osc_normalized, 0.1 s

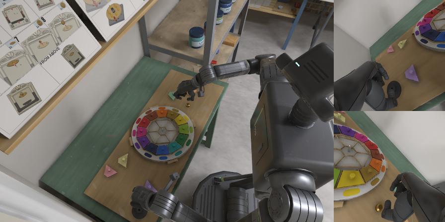R 355 -353 72, 1 1 -100, 100 -4 1, 14, tips 17 26 106, 17 67 108, 7 43 74, -10 40 66, -22 39 59. L 441 188 107, 0 0 -100, -94 34 0, 14, tips 17 -27 106, 17 -68 108, 6 -44 74, -10 -40 66, -21 -39 59. Base. Camera 268 398 1051, 14 -56 -82, -98 -16 -6

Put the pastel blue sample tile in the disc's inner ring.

[-0.056, -0.129, 0.001, 0.004, 0.001, -0.239, 0.69, 0.000, 0.000, 0.000, 0.000, 0.000, 0.000, 0.000, 0.000, 0.000, 0.000, 0.000, 0.000, 0.000, 0.000, 0.000, 0.000, 0.000, 0.000, 0.000, 0.000, 0.000, 0.70, 0.000, 0.000, 0.000, 0.000, 0.000, 0.000, 0.000, 0.000, 0.000, 0.000, 0.000, 0.000, 0.000, 0.000, 0.000, 0.000, 0.000, 0.000]
